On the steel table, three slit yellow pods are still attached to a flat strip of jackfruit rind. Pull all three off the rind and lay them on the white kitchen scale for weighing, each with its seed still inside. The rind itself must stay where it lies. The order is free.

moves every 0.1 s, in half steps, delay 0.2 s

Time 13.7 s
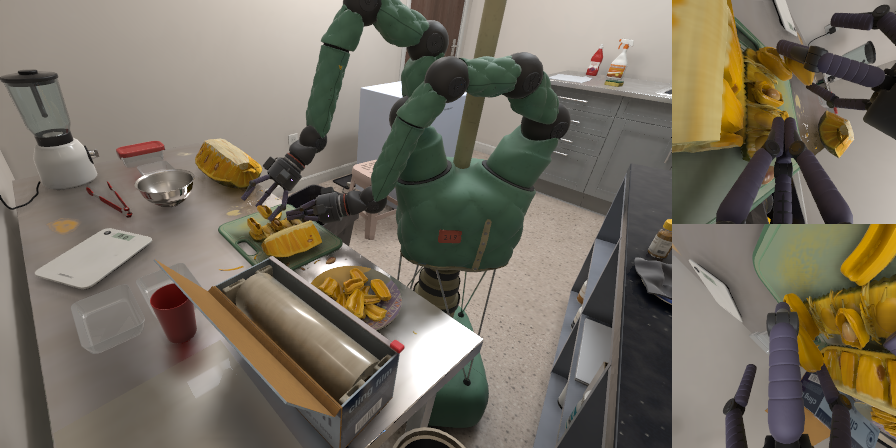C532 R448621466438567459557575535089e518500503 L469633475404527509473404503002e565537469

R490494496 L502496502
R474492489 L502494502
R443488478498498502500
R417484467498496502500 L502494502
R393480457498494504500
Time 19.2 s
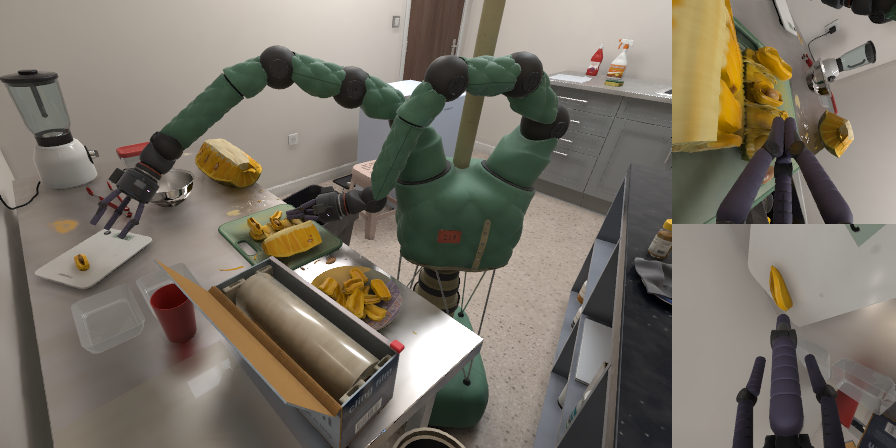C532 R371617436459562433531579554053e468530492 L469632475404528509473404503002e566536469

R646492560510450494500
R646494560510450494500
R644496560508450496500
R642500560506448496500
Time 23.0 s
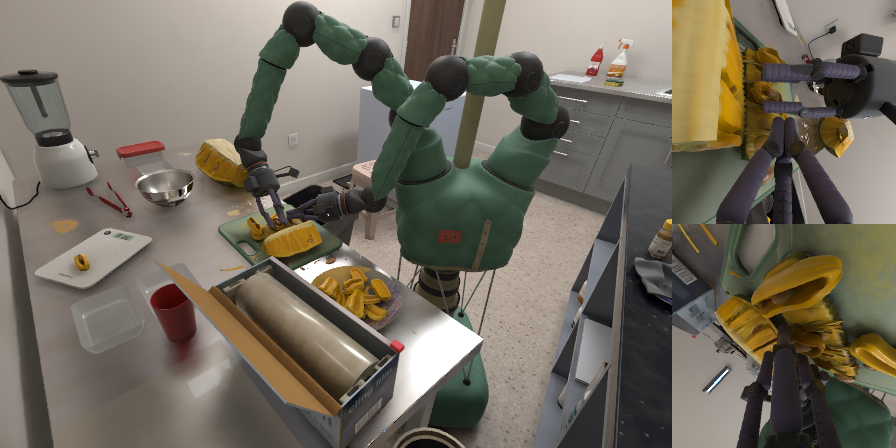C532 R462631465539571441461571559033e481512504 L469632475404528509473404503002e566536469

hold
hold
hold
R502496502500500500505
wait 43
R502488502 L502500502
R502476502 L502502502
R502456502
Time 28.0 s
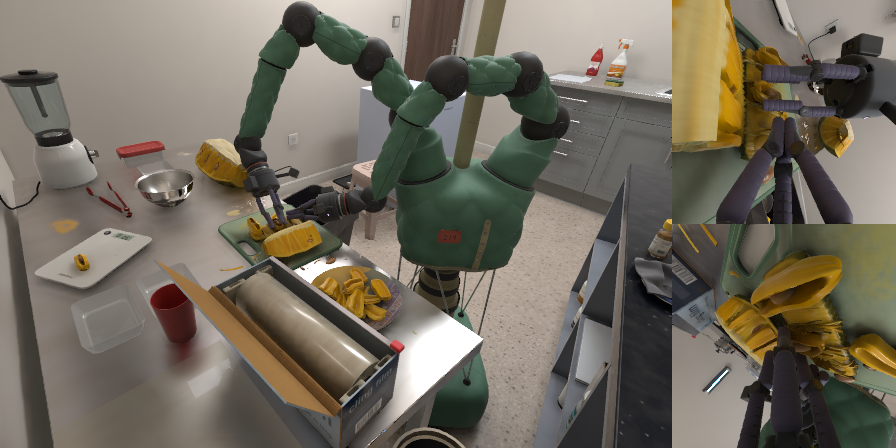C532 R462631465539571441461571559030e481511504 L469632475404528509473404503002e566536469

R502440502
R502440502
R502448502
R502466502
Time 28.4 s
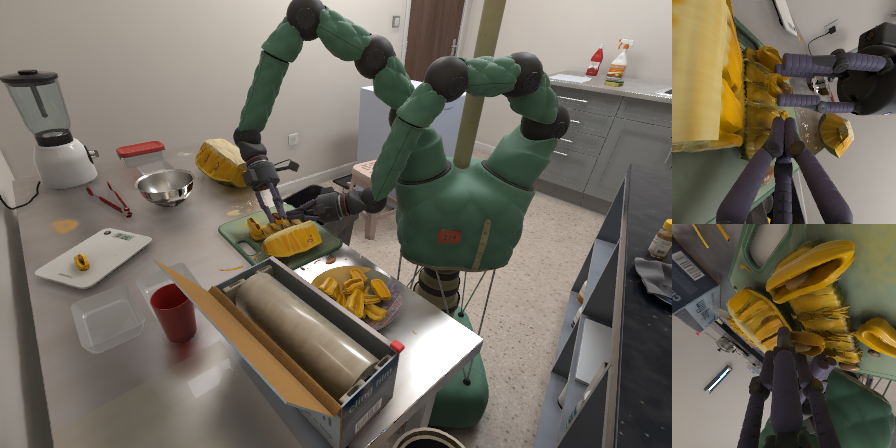C532 R462624465539571441461571559030e485506504 L469632475404527509473404503002e565537469

hold
hold
hold
hold
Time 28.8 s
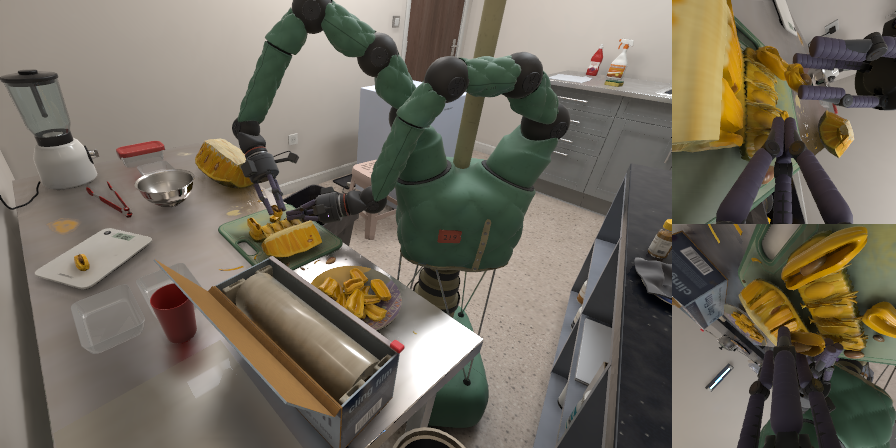C532 R462620465539571441461571559030e487504504 L469633475404527509473404503002e565537469

R490496498500504500500 L502496502
R476494493500510500500 L502494502
R447490484500522500500
R421486476502532502500 L502492500
R399484469502540502500
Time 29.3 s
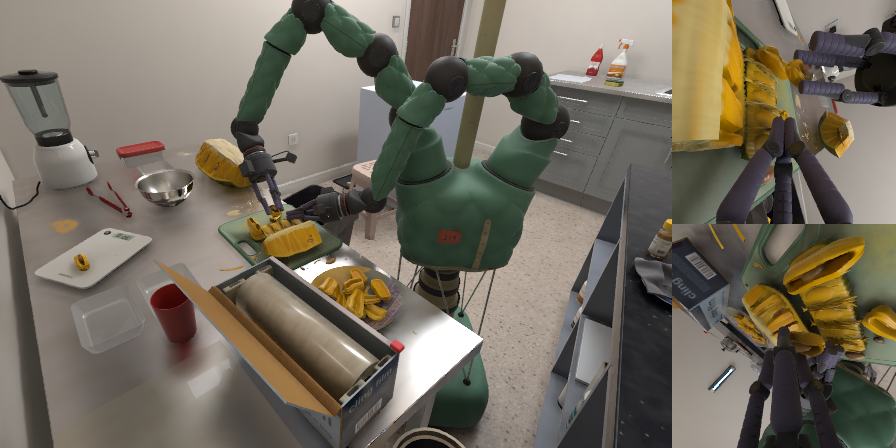C532 R458620464537571439464571561030e486505504 L469633476404528509472404503002e565536469

R385482466502546502500 L502494500
R379482462502548502500
R377484462502550502500
R379484464502552502500
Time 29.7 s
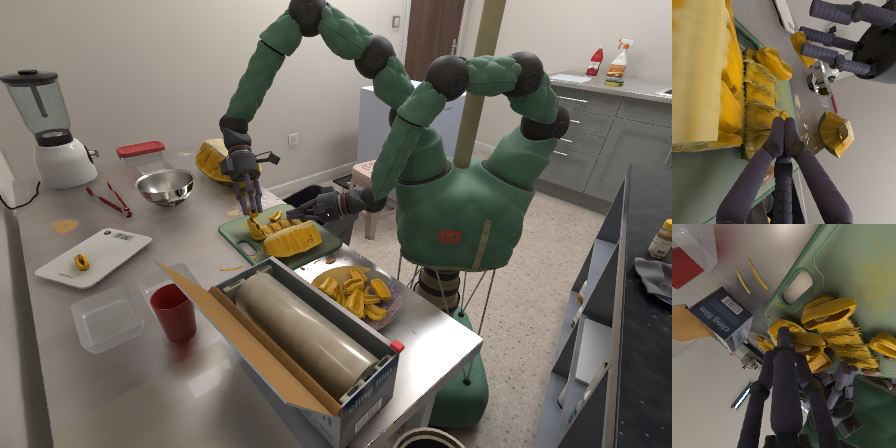C532 R441618459522572434479570569030e484506503 L469632475404528509472404503002e566536469

R381486464502552502500
R383486466502552502500
R385488466502552502500
R377490464500550502500
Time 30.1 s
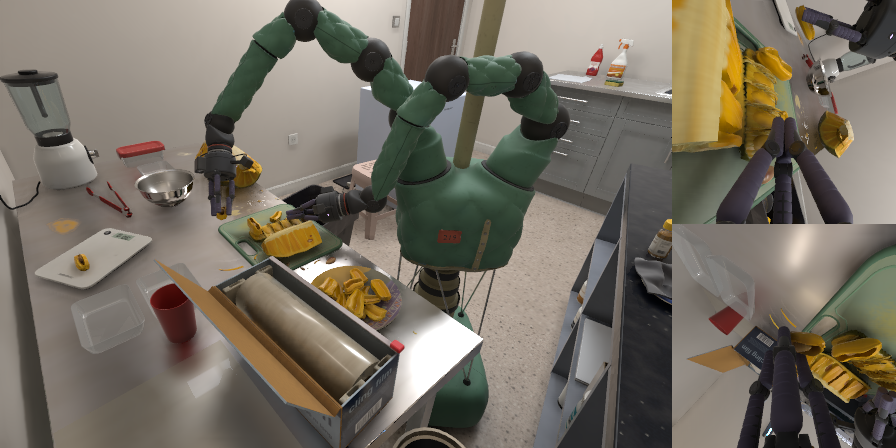C532 R422616453503573432498568573030e481509501 L469632475404528509473404503002e566536469

R371492462498550504500
R365494460496550504500
R363498460494550504500
R365500460494552504500
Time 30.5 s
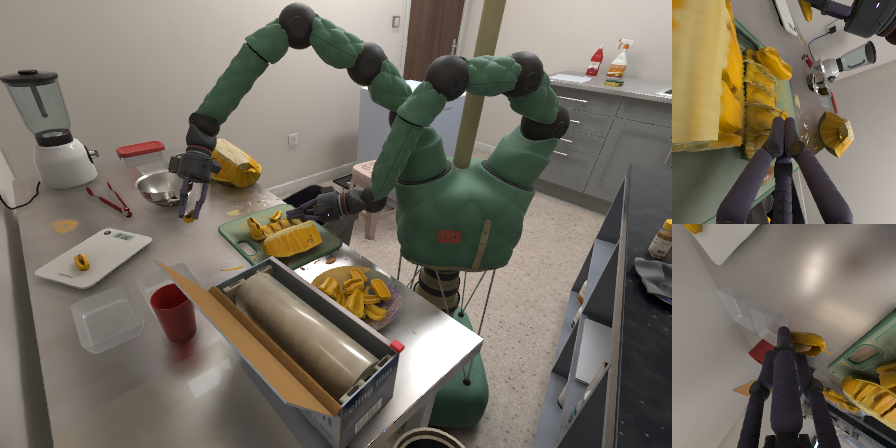C532 R401616447484573433518568571030e477514498 L469632475404528509472404503002e566536469

R369502462494552504500
R371504464496552504500
R373504464496552504500
R379510466494552504500
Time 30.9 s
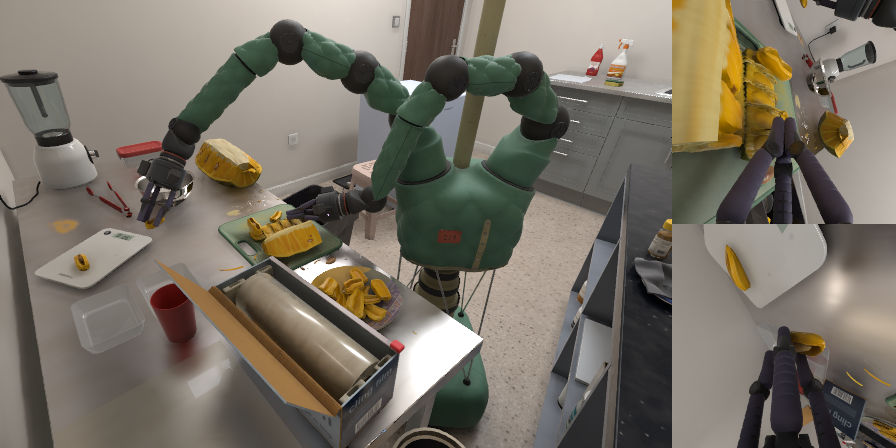C532 R380617441466571438535570562030e472523494 L469632475404528509472404503002e566536469

R389514469494548506500
R409530475496538504500
R429546480498526504500
R454558487
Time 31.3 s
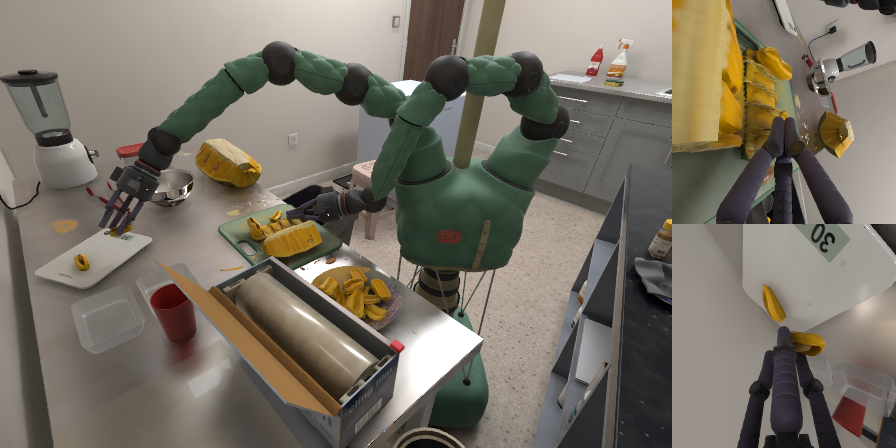C532 R361620435450569448549572549030e467535488 L469632475404528509472404503002e566536469

R474562493
R490554498
R498542500
R502524502
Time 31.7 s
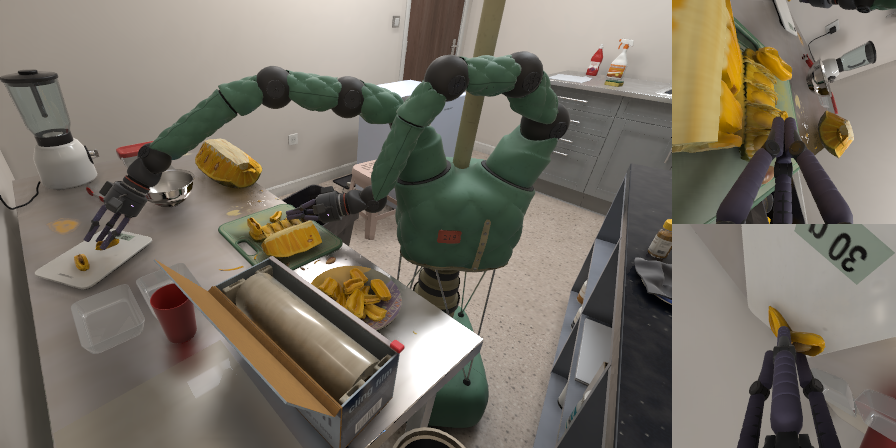C532 R355630433447569450551573546030e463547485 L469632475404528509472404503002e566536469

hold
hold
hold
hold
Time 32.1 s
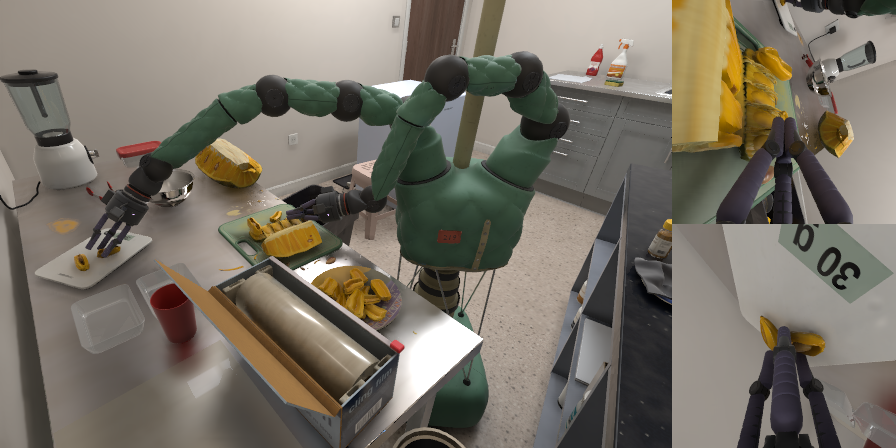C532 R355633433446568451551573546030e463550484 L469632475404528509473404503002e566536469

hold
hold
hold
R506494504
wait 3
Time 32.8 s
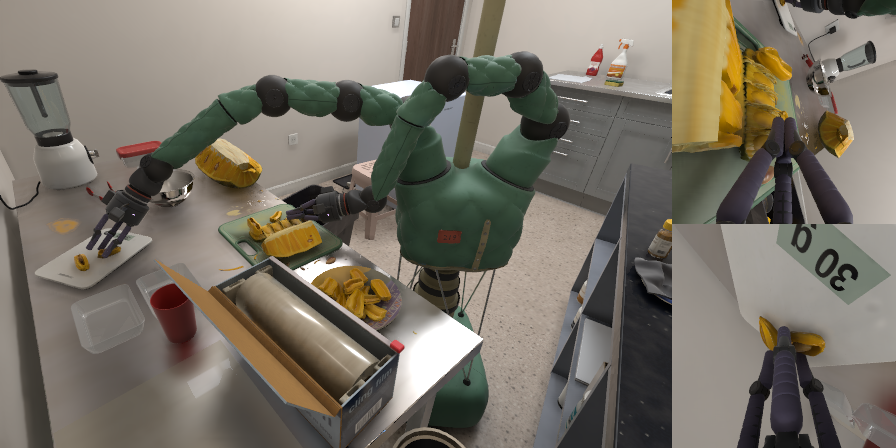C532 R355633433446568451551573546030e463550485 L469632475404528509473404503002e566536469

hold
R502496502500500500512
hold
hold
hold
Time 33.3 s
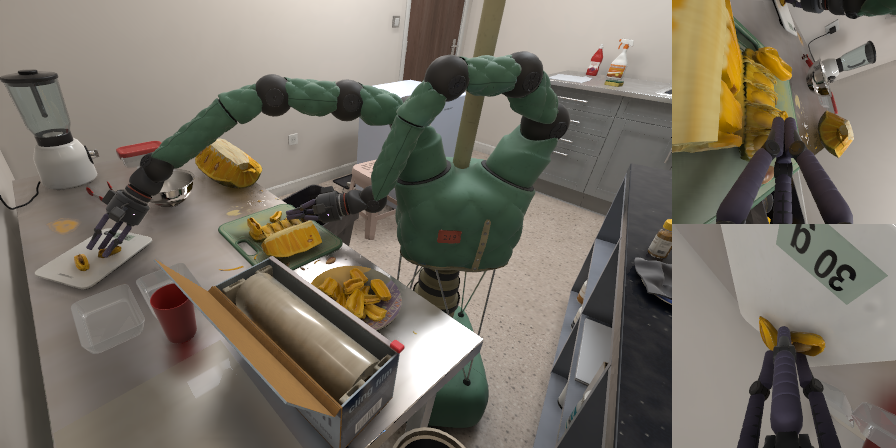C532 R355633434446569451551573546030e463550485 L469632475404528509473404503002e566536469

hold
hold
hold
hold
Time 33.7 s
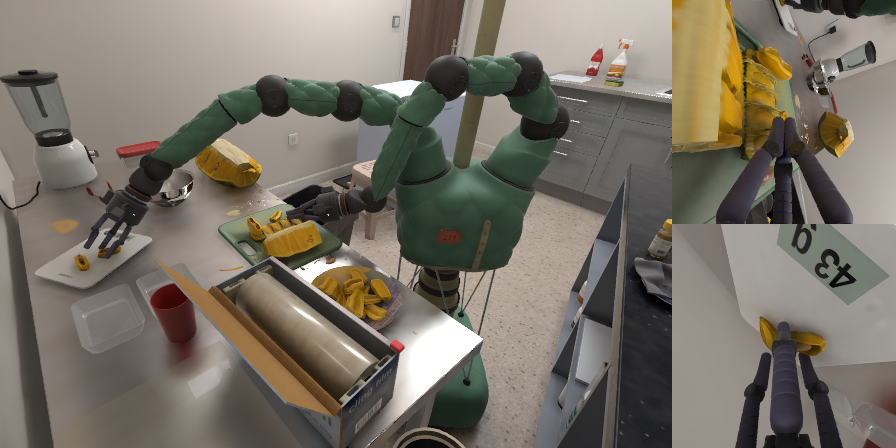C532 R355633434447569451551573546042e463550485 L469632475404528509473404503002e566536469

R506482504
R510466506
R518436511
R531416519500496500500
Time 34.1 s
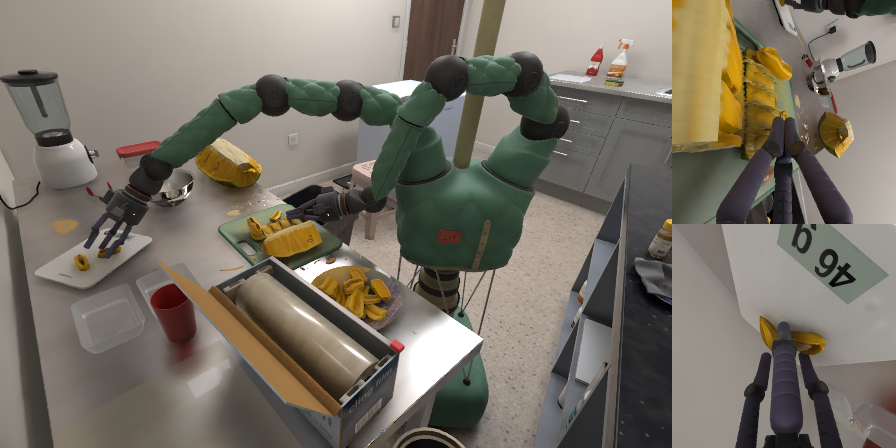C532 R355632434447569451551573546042e463548485 L469632475404528509473404503002e566536469

R551420526500484500500
R571438534500468500500
R589464537502458498500
R599476539502452498500
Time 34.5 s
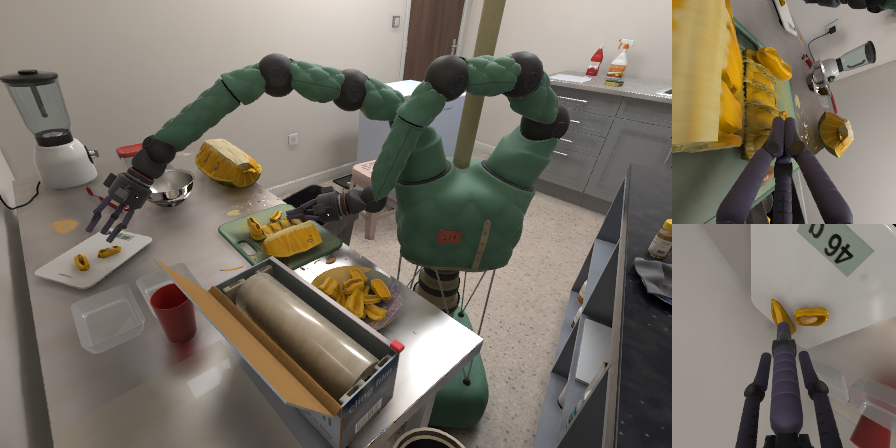C532 R361620437450569447547573550042e467535488 L469632475404527509473404503002e566536469

R607482541502450498500
R611484543502448498500
R613486545502448498500 L502496502
R619490546504448498500
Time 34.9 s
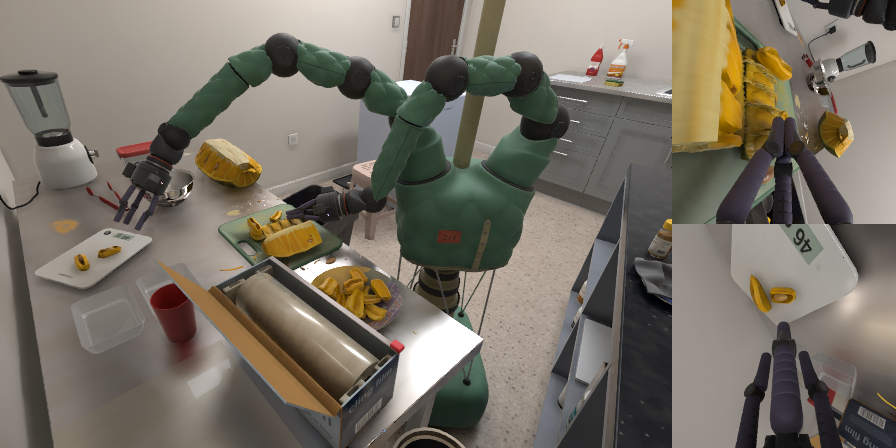C532 R377617443465570437533572561042e471526495 L469632475404528509473404503002e566536469

R626494550504448496500
R630498550502446496500
R622500548500446496500
R609502543498448498500
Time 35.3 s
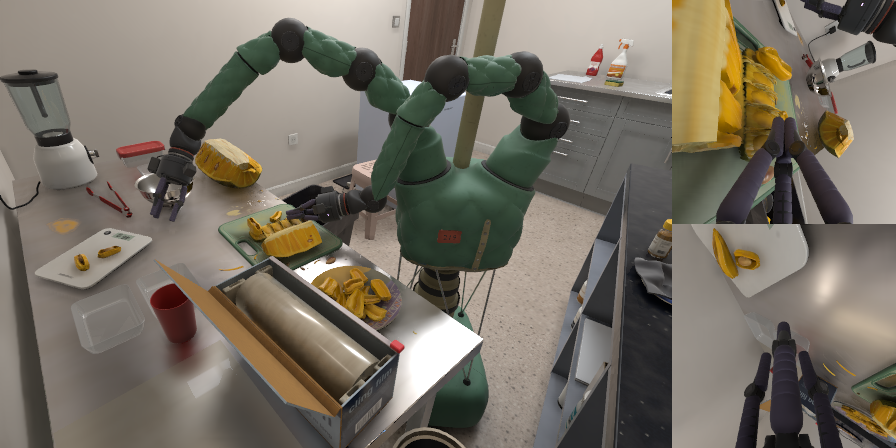C532 R396616450484571432516570569042e475519500 L469632475404528509473404503002e566536469

R599502541496448498500
R597504539496448498500
R597506541496448498500
R599506541496448498500
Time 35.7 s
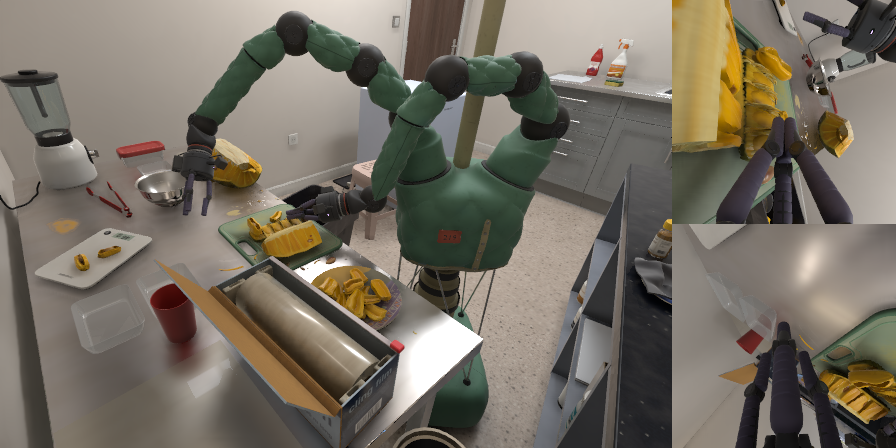C532 R412617457504570429496571570042e476517503 L469632475404528509473404503002e566536469

R601508543496448496500
R603510543496448496500
R599510543496450498500
R593510539496454498500
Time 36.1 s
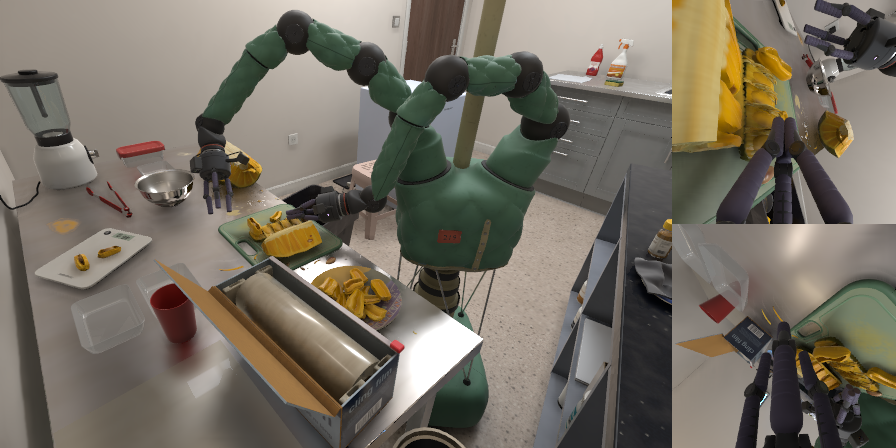C532 R427619463524569431478573565042e477516505 L469632475404528509473404503002e566536469

R575506532496464498500e492502506
R553504524498474498500
R532502515498484498500
hold
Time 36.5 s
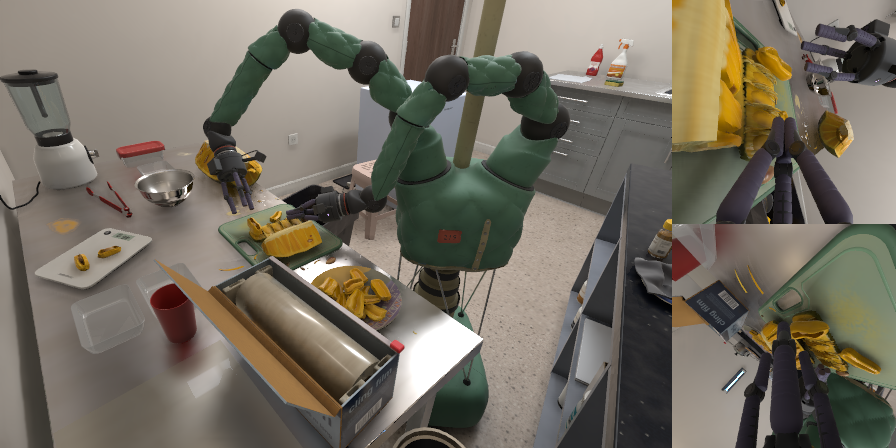C532 R440621468538567436465574558042e477515506 L469632475404528509473404503002e565536469

R510498506
R506496504500498500500
hold
hold
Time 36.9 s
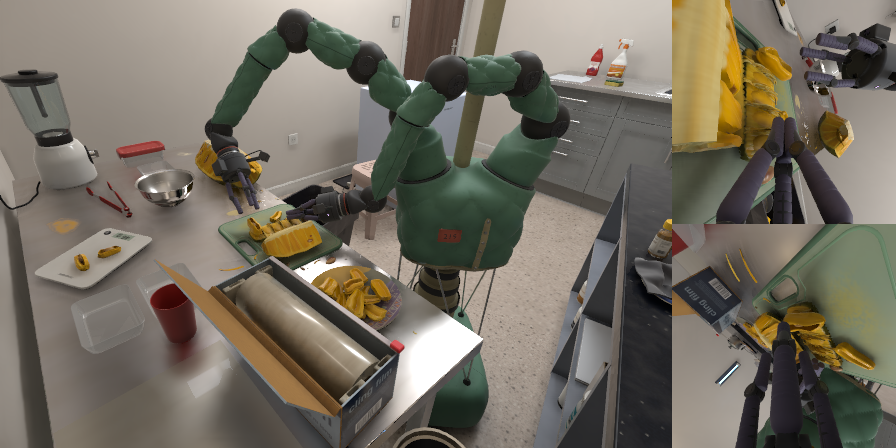C532 R442621469541567438464575556042e477515506 L469632475404528509473404503002e565536469

hold
hold
hold
R500498500
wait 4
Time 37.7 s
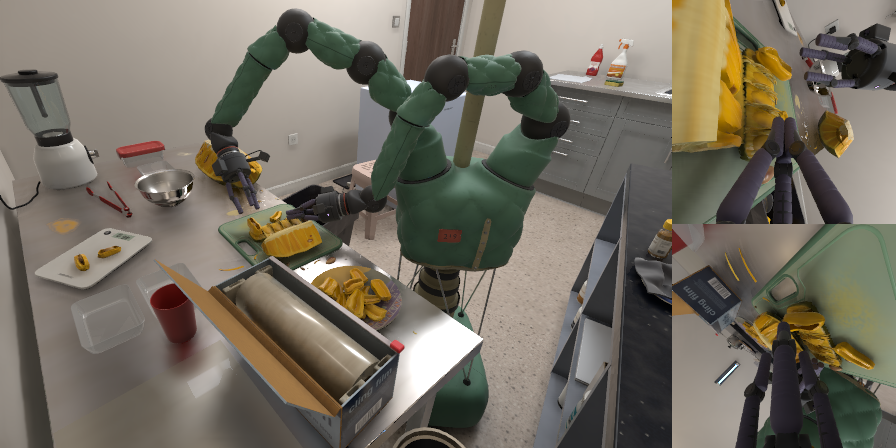C532 R442621469541567438464574556042e477516506 L469632475404528509473404503002e565536469

R506502496
R510510490
R517522477
R521532471500502500500
R521538471
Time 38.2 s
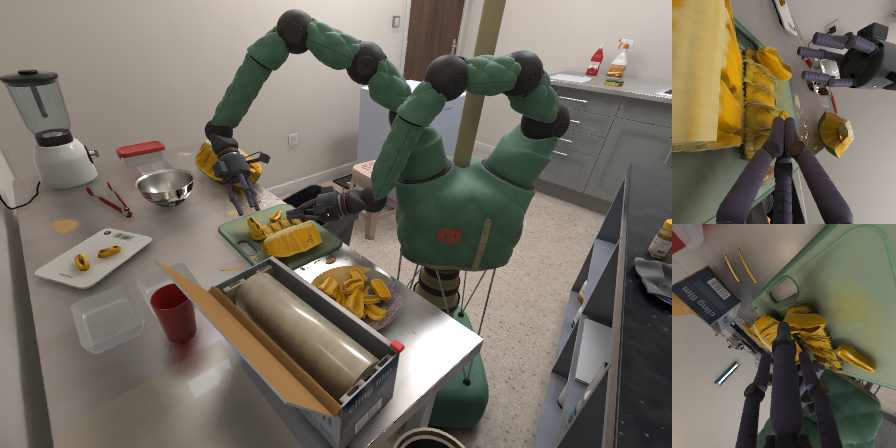C532 R442623467541567438463574556042e476516505 L469632475404528509473404503002e565536469

R515538480
R510532488
R506526496
R504516500
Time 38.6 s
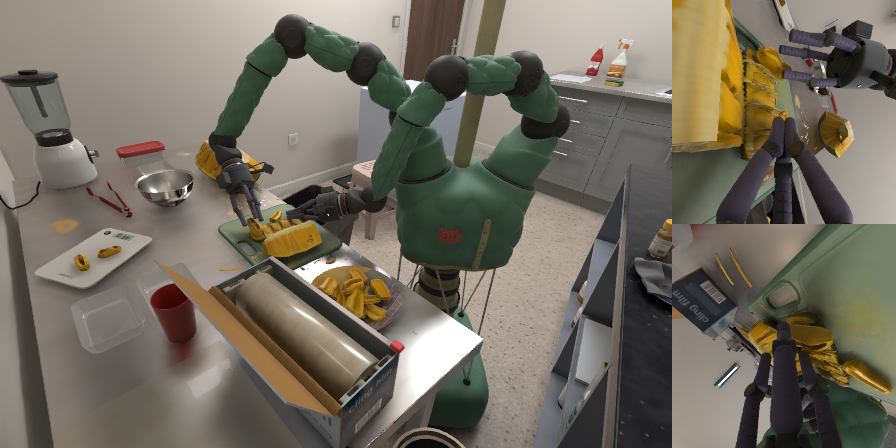C532 R445629463540567437464574556042e475519504 L469632475404528509473404503002e565536469

hold
hold
R502496502500502502480
R502496502
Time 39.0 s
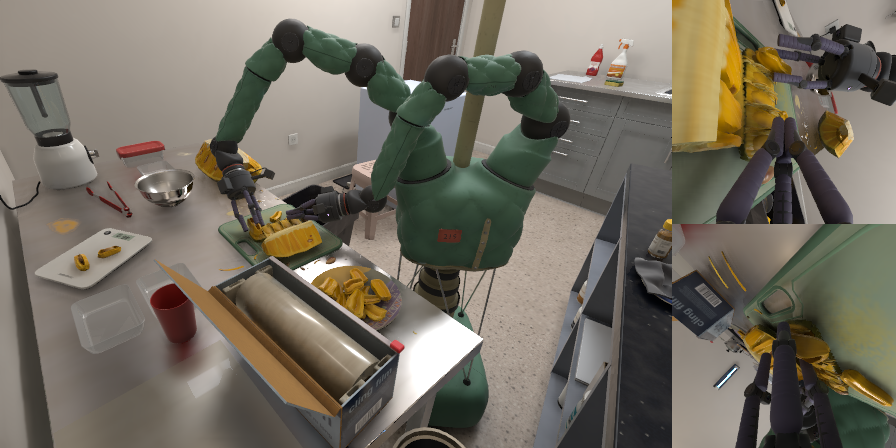C532 R445632463540567437464575556042e474521504 L469632475404528509473404503002e565536469

hold
R502496502500500500500
hold
hold
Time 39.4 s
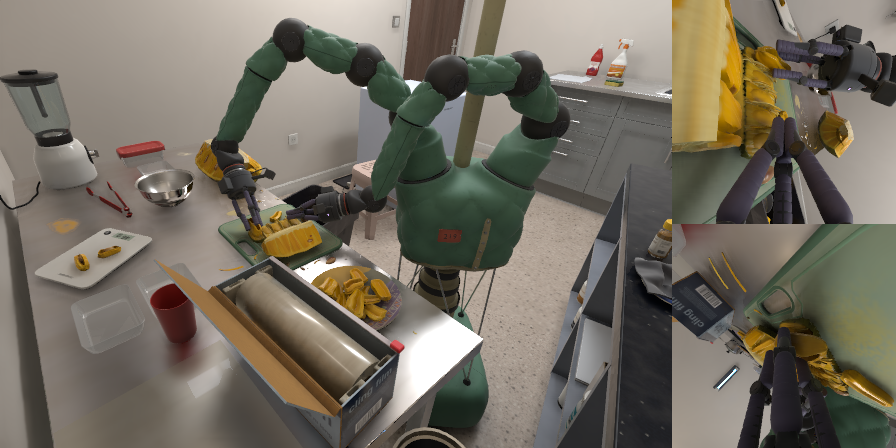C532 R445632463540567437464574557028e474520504 L469632475404528509473404503002e565536469

hold
hold
R502496502500500500505
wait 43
R502488502 L502500502
R502476502 L502502502
R502456502 L502502502
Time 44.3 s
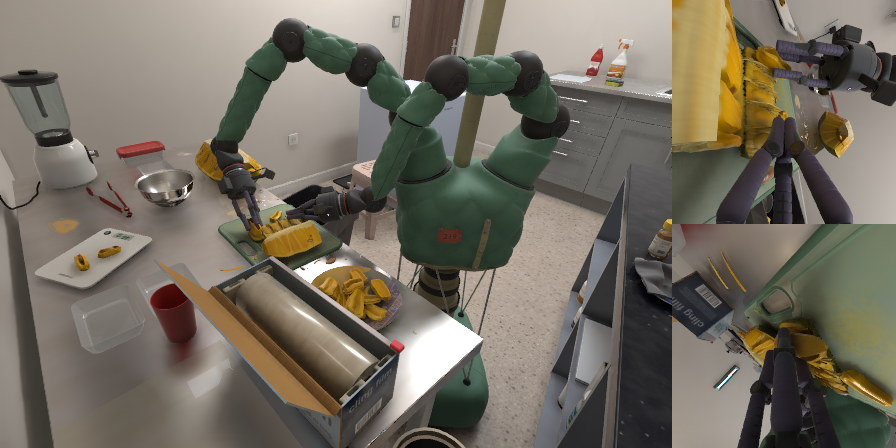C532 R445631463540567437464574557028e474520504 L469632475404528509473404503002e565536469

R502442500
R502440500
R504448502
R502466502
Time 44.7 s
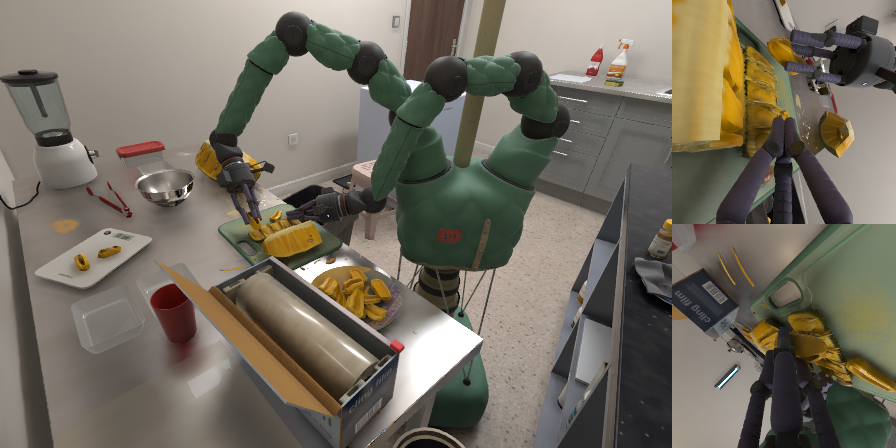C532 R445624463540567437464574557028e477515504 L469633475404528509473404503002e565537469

R502480502
hold
hold
hold
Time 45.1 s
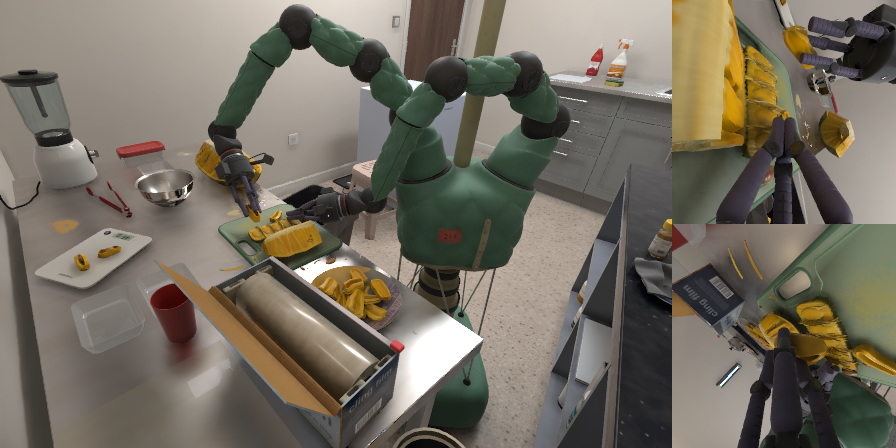C532 R445621463540567437464574557028e479513504 L469633475404528509473404503002e565537469

hold
R490494498500504500500 L504488502
R476492497500510500500 L508476500
R450490490502520502500 L524460499
R425488484502530502500 L544450499
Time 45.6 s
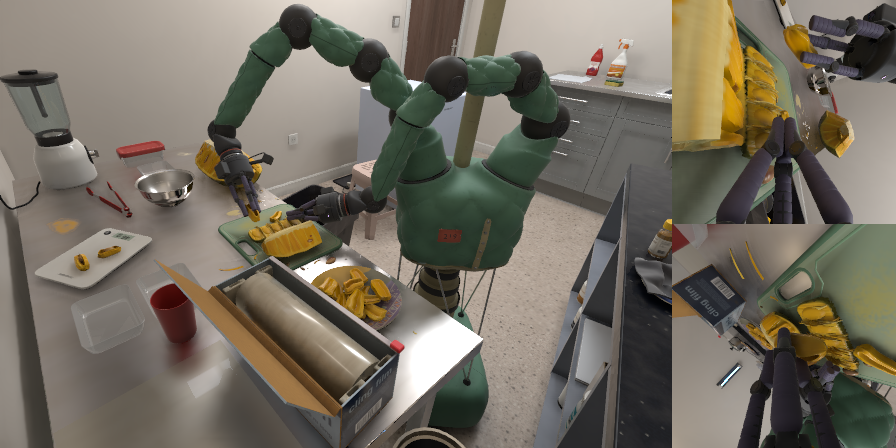C532 R444620462539567437465574557028e479513504 L470632475404528509473404503002e566536469

R405484479502540502500 L564442496
R391484477502546502500 L578440496500500500540
R387484475502548502500 L584438493500500500540
R385484476504550502500 L586440493500500500540
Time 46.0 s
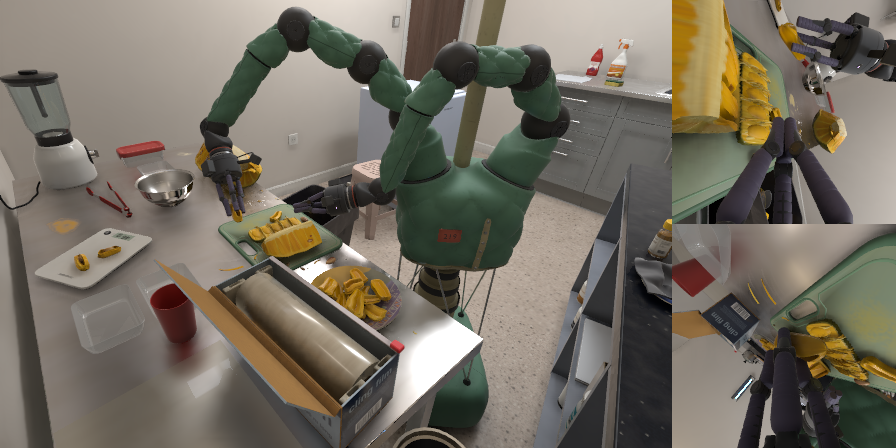C532 R430619459526568432476573564028e477515504 L478624475404528509472404503002e571526468

R387484475504550502500 L584440493500502502540
R387486477504552502500 L580442496500502502540
R389488477504552502500 L566454498500502500540
R389490479502552502500 L548466499500500500537
